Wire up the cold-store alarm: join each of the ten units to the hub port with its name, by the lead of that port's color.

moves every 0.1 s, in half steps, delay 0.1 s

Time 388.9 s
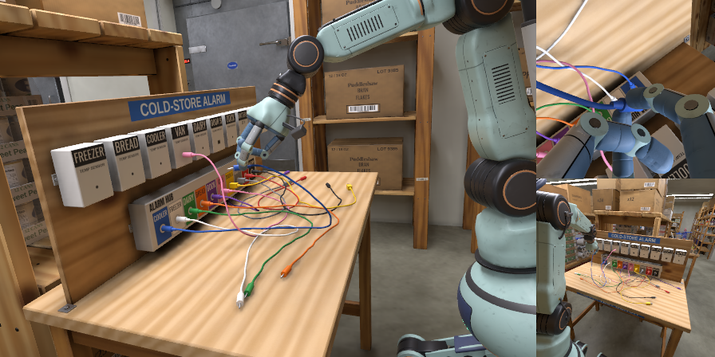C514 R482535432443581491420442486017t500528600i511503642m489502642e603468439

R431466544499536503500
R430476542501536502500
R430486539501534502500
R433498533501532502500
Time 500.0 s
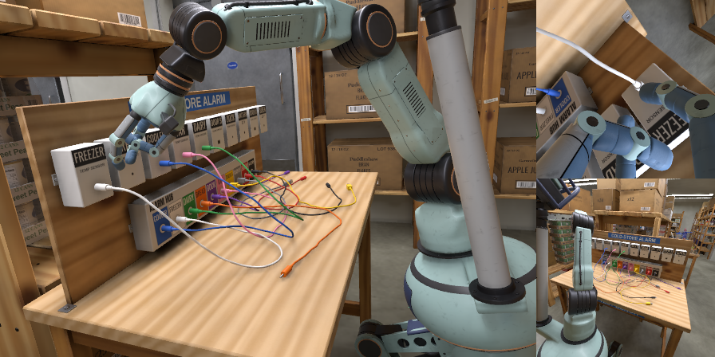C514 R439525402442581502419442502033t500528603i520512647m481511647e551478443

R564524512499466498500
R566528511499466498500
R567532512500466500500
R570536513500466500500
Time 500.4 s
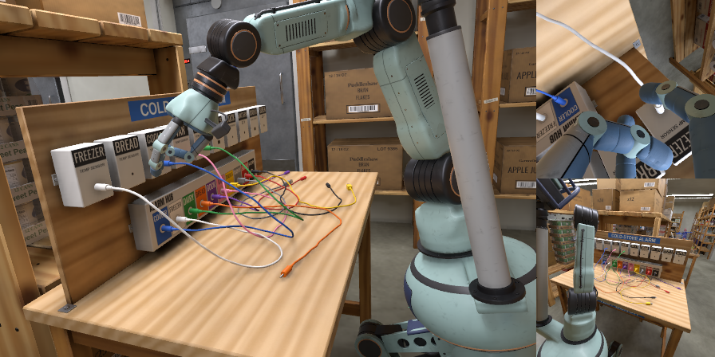C514 R452530403443581486421442481033t500528603i520512647m481511647e564471453

R572540513499466498500
R572542513501466497500
R570542513501466497500
R565542513499468498500
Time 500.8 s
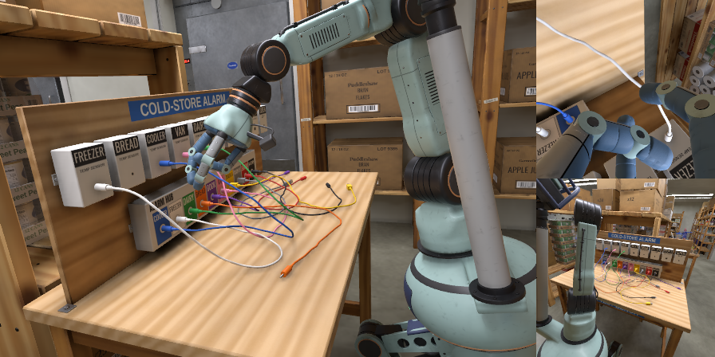C514 R468539406448581473429441462033t500528603i520512647m481511647e576468459

R557540511500472500500
R556542510502472499500
R553540509501472497500
R549540510501472497500
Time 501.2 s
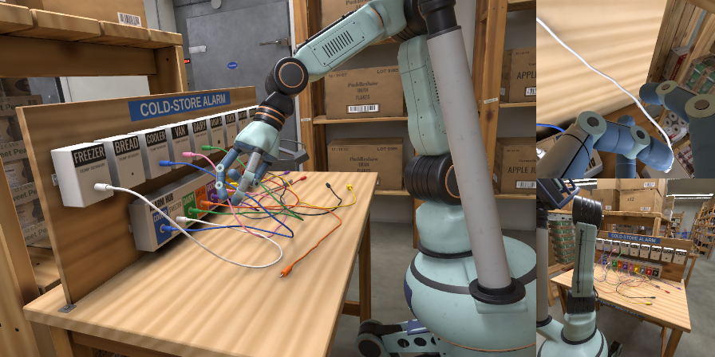C514 R482548408456581462439442447033t500528603i520512647m481511647e585467462

R549542510500470500500
R546540509500470500500
R544542510500470500500
R543546508502470499500
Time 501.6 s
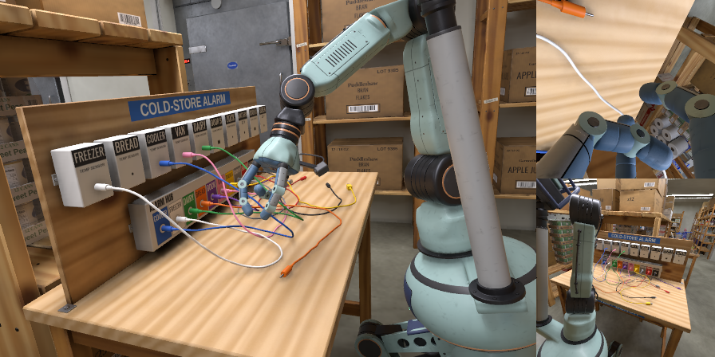C514 R492557410465581453451442435033t500528603i520512647m481511647e588466463

R540550508502478499500
R536550508500486500500
R527544505
R514534503
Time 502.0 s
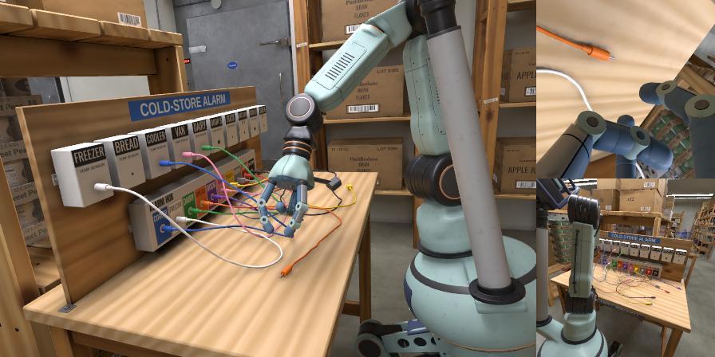C514 R501567411473581448463442428033t500528603i520512647m481511647e587466461

R506522501
hold
hold
hold
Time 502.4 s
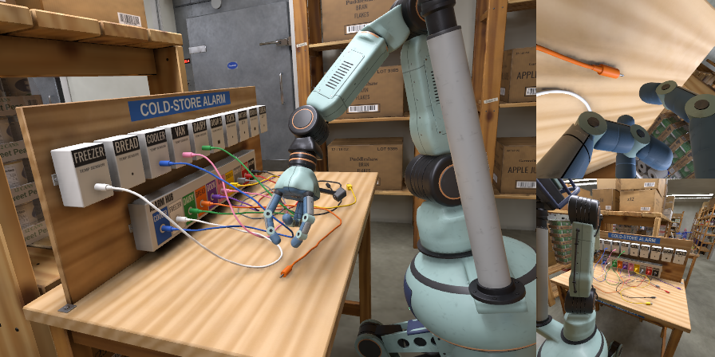C514 R503572412473581448463442428033t500528603i520512647m481511647e585467461

R500514500502502499500
R500530500502506499500
R499540498500508500500
R502544499500508500500
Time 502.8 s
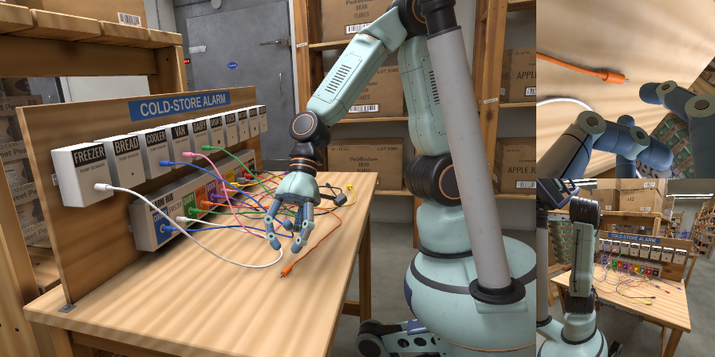C514 R503576411472582449461442428033t500528603i520512647m481511647e583467461

R501544502500506500500
R501538502
R500528500
R500518500
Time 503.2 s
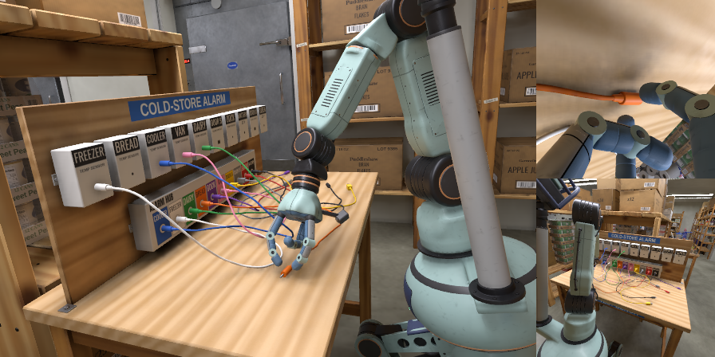C514 R503585412471582450459442430033t500528603i520512647m481511647e576468459

R500510500
hold
hold
hold
